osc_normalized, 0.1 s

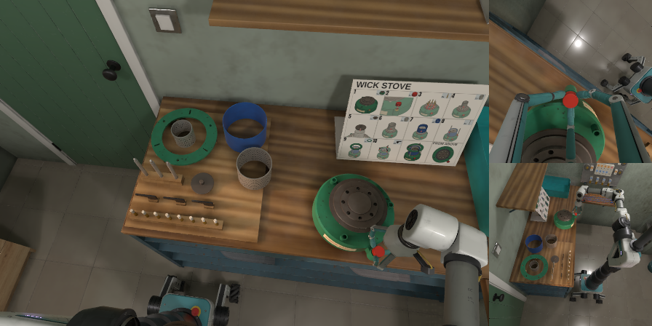R 327 -661 951, 0 1 -100, -12 99 1, 26, tips 0 -18 199, 15 11 198, -18 11 199. Base. Camera 109 -331 1893, 44 10 -89, 14 -99 -4

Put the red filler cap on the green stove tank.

[0.000, 0.000, 0.000, -0.001, 0.003, -0.297, 0.87, 0.000, 0.000, 0.000, 0.000, 0.000, 0.000, 0.000, 0.000, 0.000, 0.000, 0.000, 0.000]
